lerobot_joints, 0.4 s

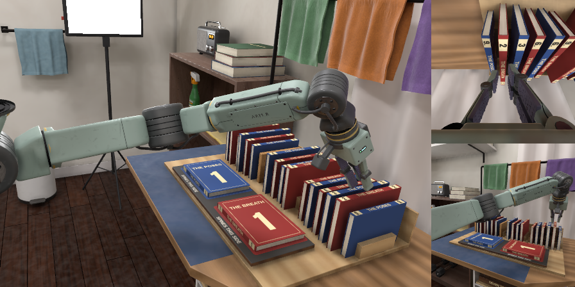R joints -4 94 69 60 -54 -89 -50, 948 -263 182, 57 1 -82, 0 100 1, 19. Torso joints 603. Base. Camera 339 -748 526, 42 83 -36, 90 -43 5
{"j1.pos": -4.1, "j2.pos": 94.2, "j3.pos": 68.6, "j4.pos": 59.8, "j5.pos": -54.3, "j6.pos": -89.3, "j7.pos": -50.2, "grip.pos": 16, "t1.pos": 603.5, "forward.pos": 0.0, "left.pos": 0.0, "turn_left.pos": 0.0}

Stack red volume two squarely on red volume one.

{"j1.pos": -3.8, "j2.pos": 93.6, "j3.pos": 68.8, "j4.pos": 58.9, "j5.pos": -53.8, "j6.pos": -88.2, "j7.pos": -49.7, "grip.pos": 16, "t1.pos": 603.5, "forward.pos": 0.0, "left.pos": 0.0, "turn_left.pos": 0.0}
